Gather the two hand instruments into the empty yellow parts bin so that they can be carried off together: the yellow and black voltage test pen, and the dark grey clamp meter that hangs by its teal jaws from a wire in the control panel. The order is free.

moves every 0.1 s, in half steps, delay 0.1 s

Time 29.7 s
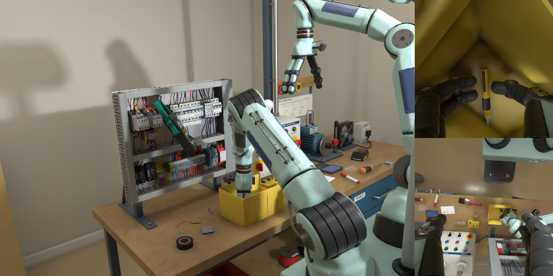C514 R593531573500600500419500441152t500408677i515590678m485590678e654496518 L531657570497600500510500599024t500524659i515478660m485477660e529537497

Rt500507500i500493500m500493500 L507468504
Rt500510500i500490500m500490500 L510442506
Rt500510500i500490500m500490500 L512424507
Rt500509500i500490500m500490500 L509406508
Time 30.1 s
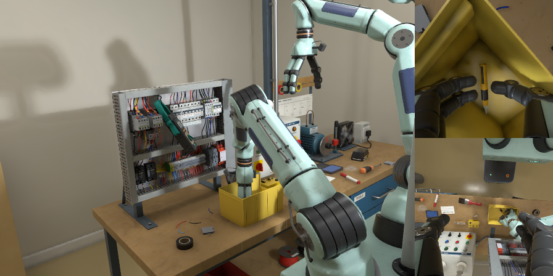C514 R593531573500600500419500441142t500417677i515581679m485581679e654496518 L532648571497600501510500599024t500524659i515478660m485477660e531534495

Rt500508500i500490500m500490500 L505398503
Rt500506499i500490499m500490499 L500394500e506464471
Rt500506499i500490499m500490499 L494396494e503468469
Rt500506500i500489500m500489500 L485402479e499462460
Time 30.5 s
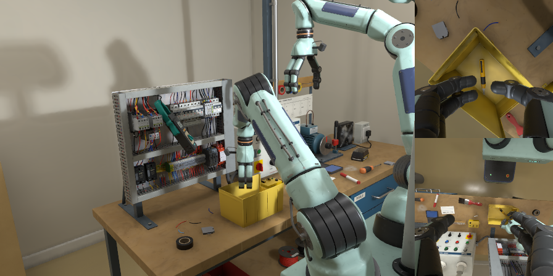C514 R593531573500600500419500441119t500427677i515568678m485568678e654496518 L533626572497600501510499599024t500524659i515478660m485477660e533525489

R498500499t500507500i500495500m500495500 L473412460
R489502498496506502500t500508500i500494500m500494500 L458436439
R475508499490512505500t500509500i500495500m500495500 L446462423
R455518501480520509500t500499500i500497500m500497500 L440478414
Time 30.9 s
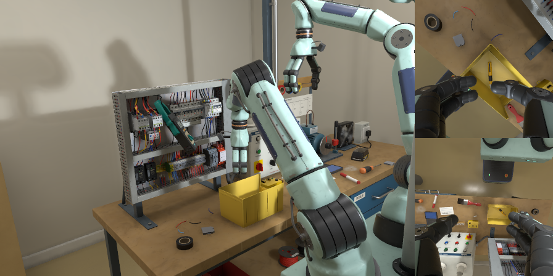C514 R591532573499600498418498443102t500435677i515560678m485560678e653496518 L526610562497600501511499599024t500524659i515478660m485477660e531516478

R439524500476526513500t500509501i500489500m500489500 L438482413
R432526500471532517500t500499500i500499500m500499500 L438484413
R430528499467534520500t500503500 L439486411
R429528501467536520500t500501499 L439486411
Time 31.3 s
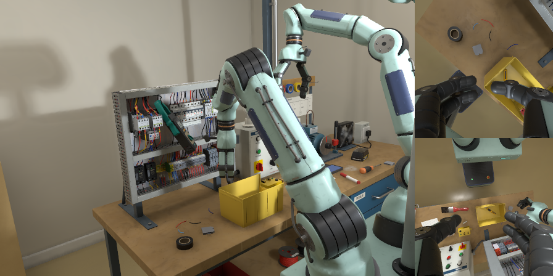C514 R578537572487597480409480463092t500440677i515554678m485554678e645499524 L513606543497600501510499599024t500524659i515478660m485477660e526508461

R430528499467538520500 L439486411
R431526498466538521500 L441484412
R434526497466538521500 L441484412
R436526498467538520500e497502505 L440484414
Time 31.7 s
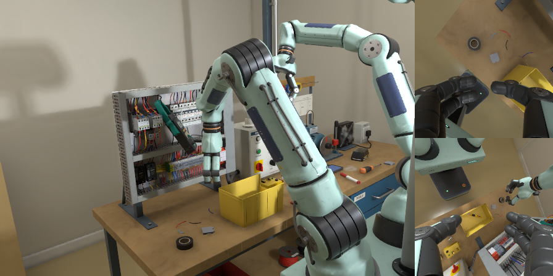C514 R562543572467587463407463496093t500441676i515557678m485557678e640502529 L499603524497600501510499599024t500524659i515478660m485477660e524503444

R436526498469538521500e501500498 L438486413
R436526498468538522500e507498497 L438486413
R438526497468538522500 L440484414
R440524498469538521500 L446486420
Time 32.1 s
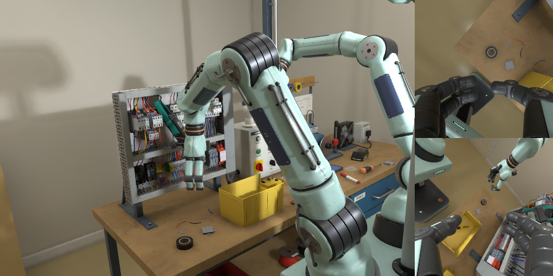C514 R549548571447573456415454526093t500441676i515557678m485557678e639503530 L488600507498600501510499599024t500524659i515478660m485477660e523501430

R441524497469540521500 L452488429
R439524496469540521500 L464492448
R441524497469540521500 L477494465
R441524497469540521500 L487498483
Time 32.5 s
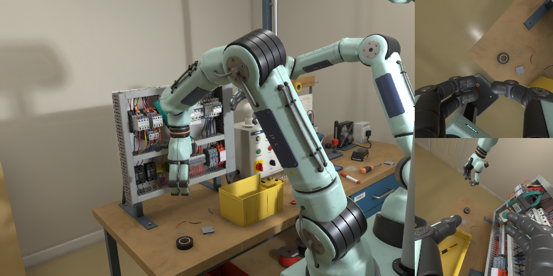C514 R534553570424551460437454562093t500441676i515557678m485557678e640502529 L477597491498600501510499599024t500524659i515478660m485477660e525500420

R439524496469540521500
R442522495470538519500
R445522497472536516500
R448520497475534515500
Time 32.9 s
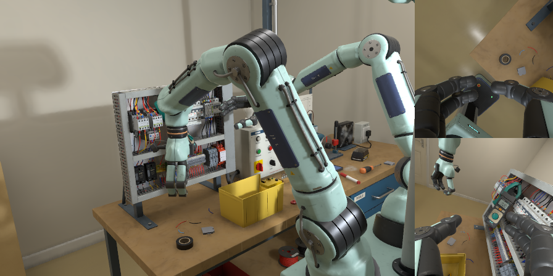C514 R521558570409531474463465586093t500441676i515557678m485557678e640502528 L476597490498600500510500599024t500524659i515478660m485477660e525500419

R449518495476532516500
R449516495476532516500
R447516495477530514500
R444516496477530514500
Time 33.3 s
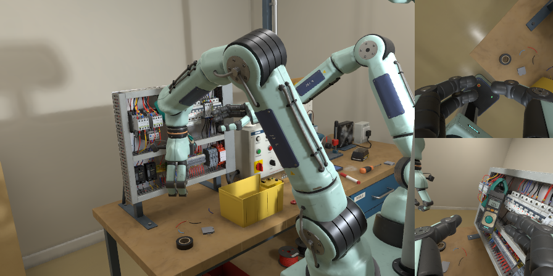C514 R509561570402517491487479597093t500441676i515557678m485557678e635502527 L476597490497600500510500599024t500524659i515478660m485477660e525500420

R438516497478528513500e441508478
R427514500481526512500
R427510500485520509500
R442508502
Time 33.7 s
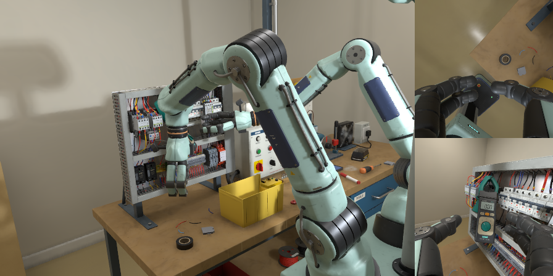C514 R495564571401509507507494600093t500441676i515557678m485557678e623504524 L476597490497600500510500599024t500524659i515478660m485477660e525500420

R466502502499504502500
R486498501
hold
hold
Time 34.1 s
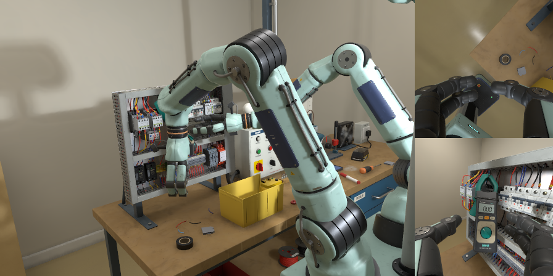C514 R488564571401508510510496599093t500441676i515557678m485557678e616507523 L476597490497600500510500599024t500524659i515478660m485477660e525500420

hold
R484502500
R467506501
R454508502
R450508505499502502500
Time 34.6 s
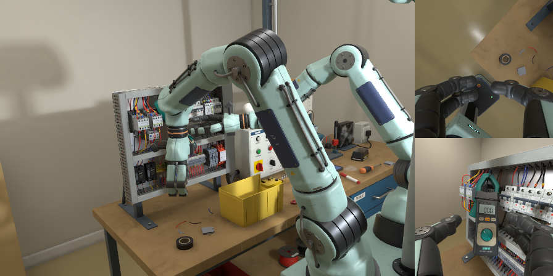C514 R485565571401507510510496599093t500441676i515557678m485557678e613508523 L476597490497600500510500599024t500524659i515478660m485477660e525500420

R453504504
R458502503
R467502504
R477502503
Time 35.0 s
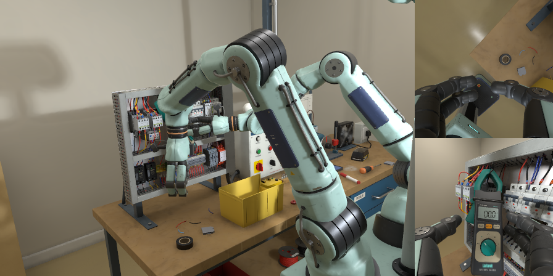C514 R475566572401507510510496599093t500441676i515557678m485557678e605513523 L476597490497600500510500599024t500524659i515478660m485477660e525500419

R487500502
hold
hold
Rt500502500i500498500m500498500
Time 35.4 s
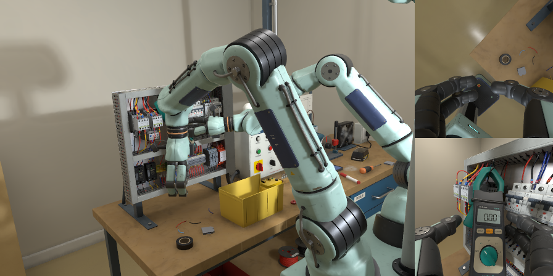C514 R471566573401507511510496599093t500441676i515557678m485557678e603514523 L476597490497600500510500599024t500524659i515478660m485477660e525500420

Rt500506500i500495500m500495500
hold
Rt500505500i500495500m500495500
Rt500505500i500495500m500495500
Rt500500501i500495500m500495500
Rt500501500i500499500m500499500
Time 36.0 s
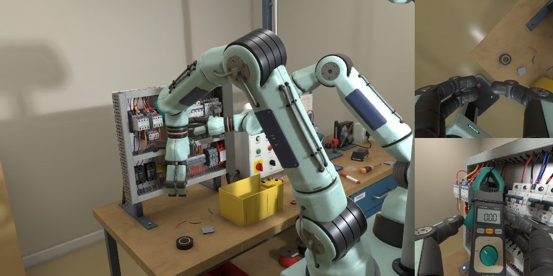C514 R471566573401507511511496599082t500447677i515551678m485551678e603514523 L476597490497600500510500599024t500524659i515478660m485477660e525500420

Rt500512499i500492499m500491499
Rt500525496i500483498m500483498
Rt500533493i500476496m500475496
Ri500476496
Rt500531492i500472495m500473495
Rt500528493i500470495m500474495
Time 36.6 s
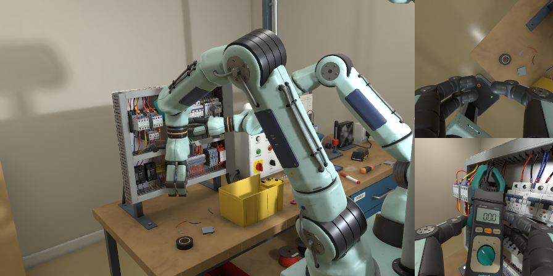C514 R471567573401507511511497599063t500459675i515546677m485544677e603514524 L476597490497600500510500599024t500524659i515478660m485477660e525500420

R499494497t500526493i500471495m500475495
hold
R501494498
R501494498
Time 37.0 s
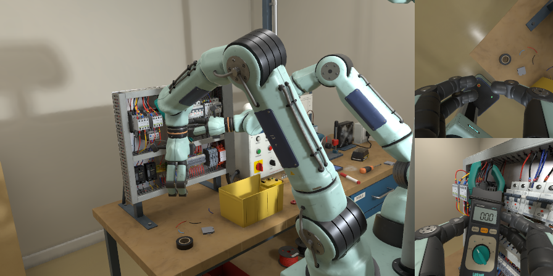C514 R472567573401507511511497599057t500460675i515542677m485539678e603514524 L476597490497600500510500599024t500524659i515478660m485477660e525500420

R503492499
R504492500
R504492500
R504492500
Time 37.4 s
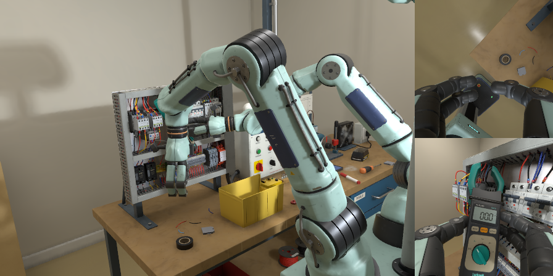C514 R472566574401507511511497599057t500460675i515541678m485539678e604514524 L476597490497600500510500599024t500524659i515478660m485477660e525500419

hold
R503494499
R503496499
hold
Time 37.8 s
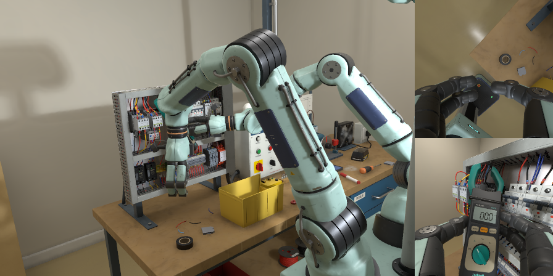C514 R473566574401507511511497599057t500460676i515541678m485539678e604514524 L476597490497600500510500599024t500524659i515478660m485477660e525500419

hold
R508506498
R515516495
R519522495
R519522495
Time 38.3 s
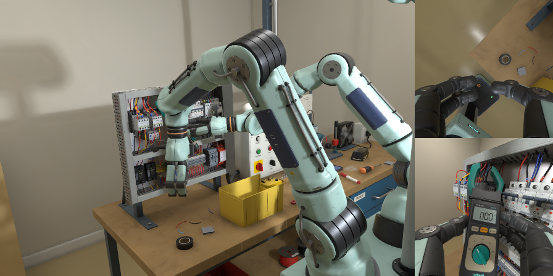C514 R474568573401507511511497599057t500460676i515541678m485539678e604513524 L476597490497600500510500599024t500524659i515478660m485477660e525500420

R521518492
R523514486
R528508473
R532504459
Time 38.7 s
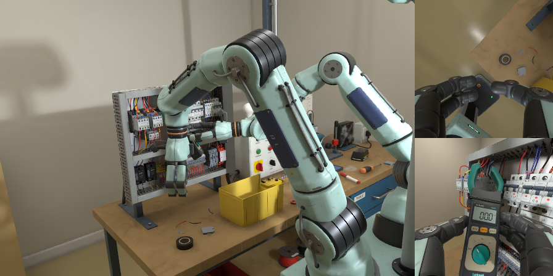C514 R479572571401507511511496599057t500460676i515541678m485539678e606513524 L476597490498600500510500599024t500524659i515478660m485477660e525500420

R540500442500500500500
R551500435496504500500
R559508442483516497500
R563516461468528495500
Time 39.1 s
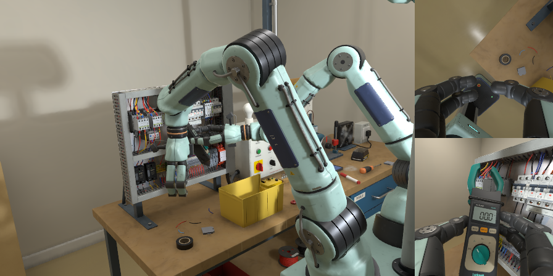C514 R488573560401507512512497599057t500460676i515541678m485539678e612507518 L476597490498600500510500599024t500524659i515478660m485477660e525500420

R558524477462534493500
R551524489463532491500
R537518497469526493500
R524514498475520494500e509488466
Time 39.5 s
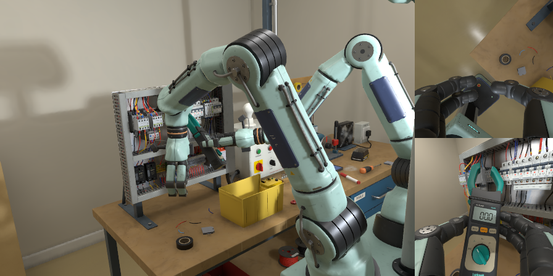C514 R500578555406517531534520592057t500460676i515541678m485539678e620500508 L476597490498600500510500599024t500524659i515478660m485477660e525500420

R517512499480516495500e492492444
R517510499482514496500e482496421
R519506500482516496500e479502408
R522506502478520494500e481504404
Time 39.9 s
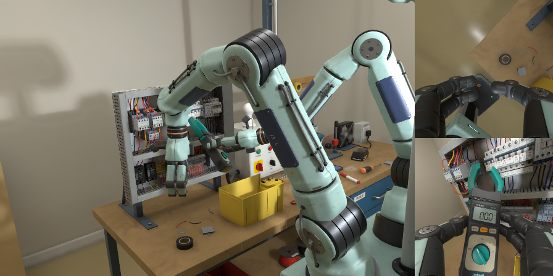C514 R505581555412526539546533582057t500460676i515541678m485539678e619499497 L476597490498600500510500599024t500524659i515478660m485477660e525500420

R524508503474522493500e486506412
R524510503469526493500e493508428
R526512507465530493500e502504447
R528514508461532490500e511500471
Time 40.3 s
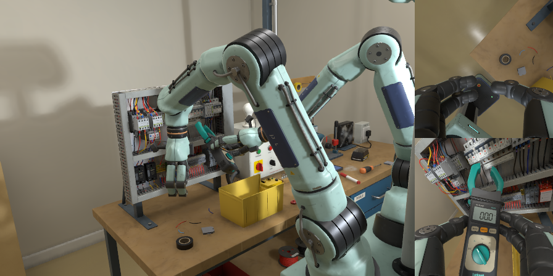C514 R510584555418537544557544569057t500460676i515541678m485539678e617499480 L476597490498600500510500599024t500524659i515478660m485477660e525500420

R528514508460532489500e517494499
R525514508460532489500
R523514509460532489500
R521512508460530489500
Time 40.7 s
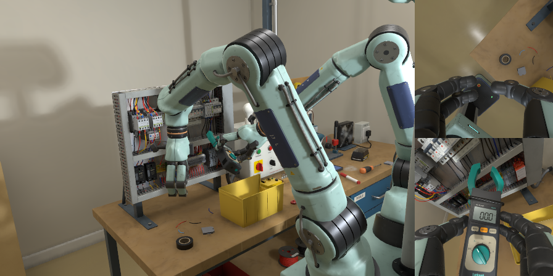C514 R516588557435558548575556534057t500460676i515541678m485539678e620498479 L476597490497600500510500599024t500524659i515478660m485477660e525500420

R518510509461528490500
R518508509466526491500
R514506508470520491500
R510502506474516493500
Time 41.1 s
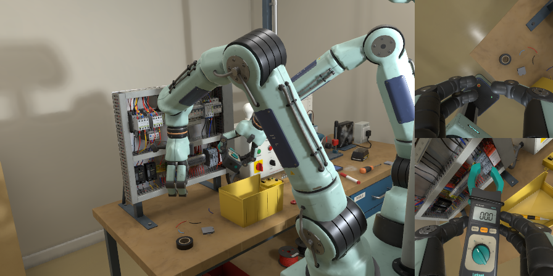C514 R521592559450576542583555501057t500460676i515541678m485539678e624496493 L476597490497600500510500599024t500524659i515478660m485477660e525500419

R509502508475516494500
R509504505477516495500
R507504504479514496500
R507502504479514496500
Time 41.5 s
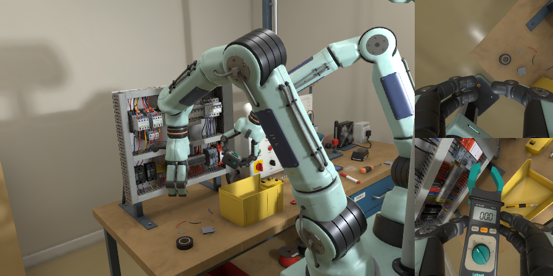C514 R523594560458585533585549480057t500460676i515541678m485539678e627498508 L476597490497600500510500599024t500524659i515478660m485477660e525500419

R507500507480514495500
R507502507482514496500
R506504506480514497500e510524567
R504502505479512496500e510528572
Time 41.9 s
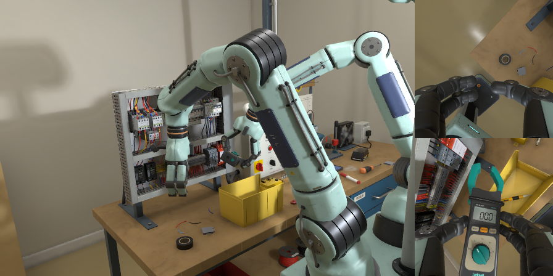C514 R525595562465590524583542463057t500460676i515541678m485539678e629501521 L476597490497600500510500599024t500524659i515478660m485477660e525500419

R506502506480514495500e508530571
R506504506480514495500e507532565
R504504505477514495500e506538567
R505502508477516495500e506544571
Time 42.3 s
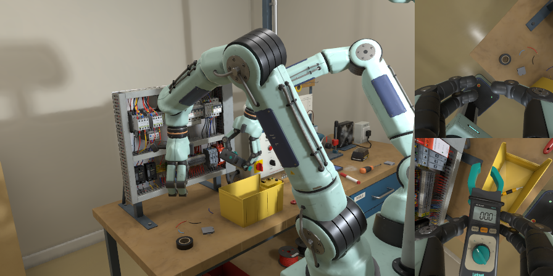C514 R526596563470594514580533449057t500460676i515541678m485539678e631507536 L476597490497600500510500599024t500524659i515478660m485477660e525500420

R506504509477516495500e506550571
R505504508475516494500e504558575
R503504507471520494500e501570578
R505504508471520494500e500572573
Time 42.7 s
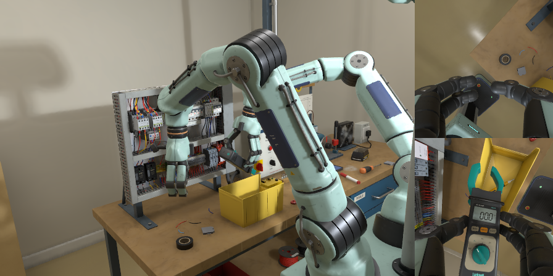C514 R527598564475597500574519435057t500460676i515541678m485539678e632518551 L476597490497600500510500599024t500524659i515478660m485477660e525500419

R505504508477514495500e501562557
R502500504485510498500e499542537
hold
R501498498498500499500
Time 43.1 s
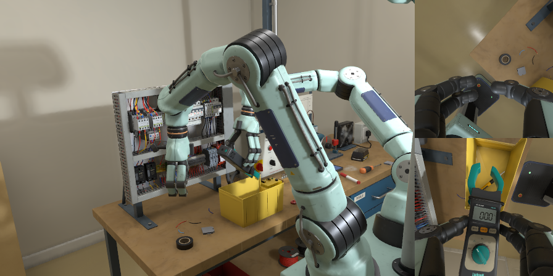C514 R528599565477596486566505425057t500460676i515541678m485539678e632531564 L476597490497600500510500599024t500524659i515478660m485477660e525500419

hold
hold
R501510498e502514513
R501526498e503528523
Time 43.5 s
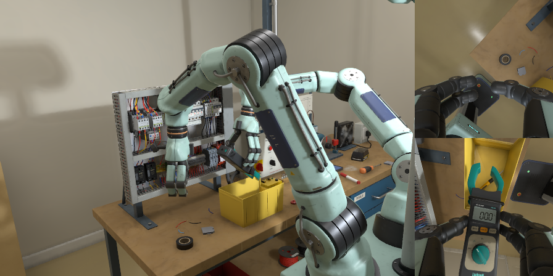C514 R528599565478596486566504425057t500460676i515541678m485539678e632532564 L476597490497600500510500599024t500524659i515478660m485477660e525500420

R501548498e504530524
R501560498499502502500
R500570496
R502574497499500502500
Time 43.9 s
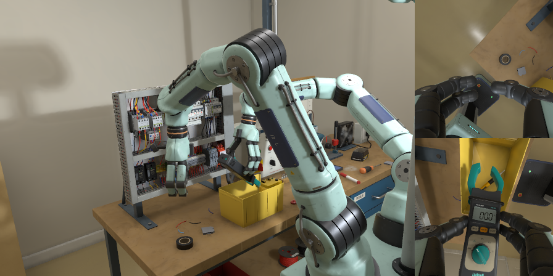C514 R528609565477596485565504424057t500460676i515541678m485539678e633538569 L476597490497600500510500599024t500524659i515478660m485477660e525500420

R502572497
R502562497499500502500
R502546497
R501532498e498522511
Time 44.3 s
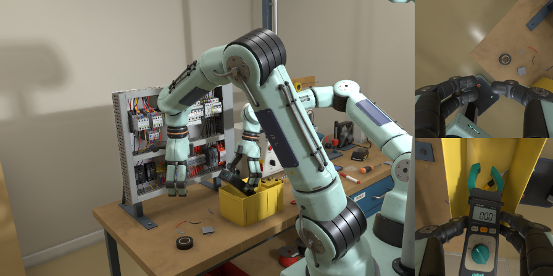C514 R528625564477596484565504424057t500460676i515541678m485539678e632544572 L476597490497600500510500599024t500524659i515478660m485477660e525500420

R500524500
R502520501t500522495i500480496m500483496
R502512501t500508499i500493499m500494499
R499502502t500500499i500501500m500501500
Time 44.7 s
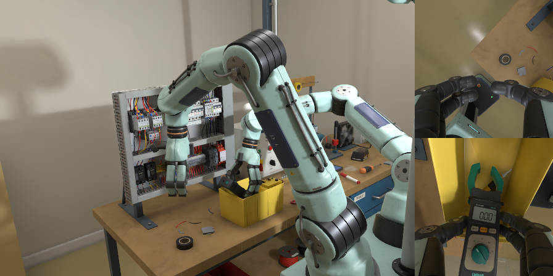C514 R528631564477596484565504424058t500459676i515540678m485538678e632548574 L476597490497600500510500599024t500524659i515478660m485477660e525500419

R497498505t500500499
R495498504t500502500m500499500
R495498504t500506500i500497500m500495500
R495496504t500507499i500497499m500495499
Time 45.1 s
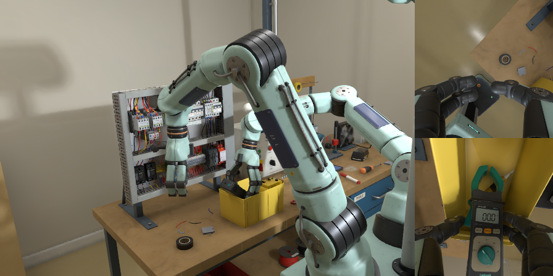C514 R528632565477596484565504424075t500449676i515547679m485547679e631548574 L476597490497600500510500599024t500524659i515478660m485477660e525500420

Rt500505499i500500499m500499499
R498496503t500501500i500503499m500502499
Rt500499500i500505499m500504499
Rt500498500i500505499
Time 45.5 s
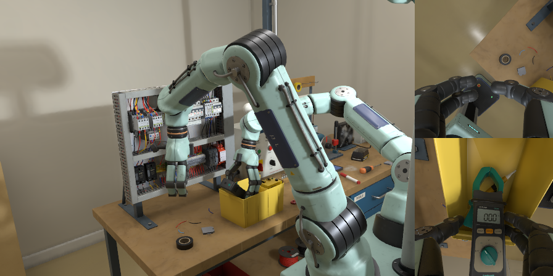C514 R527632566476596484565504424080t500448676i515551678m485551678e631549575 L476597490497600500510500599024t500524659i515478660m485477660e525500420

Rt500497500i500503500m500502499
Rt500497500i500500501
Rt500496500
R500498500m500499500
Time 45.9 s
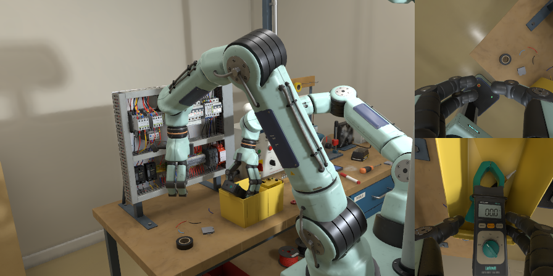C514 R527631566476596484565504424085t500447676i515554678m485555677e631548574 L476597490497600500510500599024t500524659i515478660m485477660e525500419

R501488503t500496500m500499501
R502474504t500496500
R507452504t500498500
R511434505t500501500i500499499
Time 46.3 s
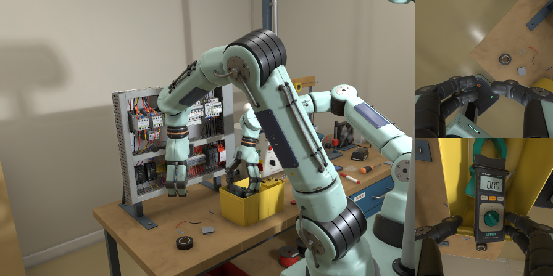C514 R527629566476596485565504424089t500444676i515554679m485555678e631547574 L476597490497600500510500599024t500524659i515478660m485477660e525500420

R524420503m500498500
R536416499t500502500e535458484
R547418496e545456483
R555424494e552458480
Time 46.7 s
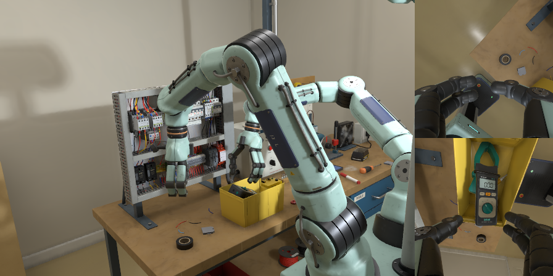C514 R532612567476596485565504424087t500444676i515553678m485554678e637538570 L476597490498600500510500599024t500524659i515478660m485477660e525500420

R555432491498500499500e551474489
R547444491e544484494
R535460496e529486494
R523472497e518490494
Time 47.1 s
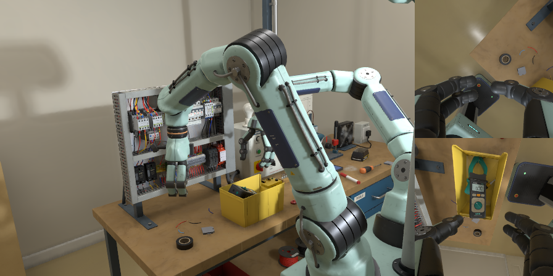C514 R542599565476596485565504424086t500445676i515553678m485554678e649531567 L476597490498600500510500599024t500524659i515478660m485477660e525500420

R510486499e507496497
R504496500
hold
hold
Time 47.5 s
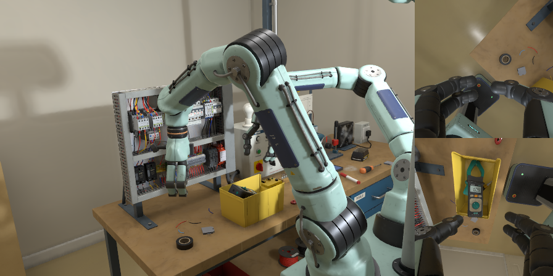C514 R546594565476596484565504424086t500445676i515553678m485554678e651530566 L476597490497600500510500599024t500524659i515478660m485477660e525500420

hold
hold
hold
hold
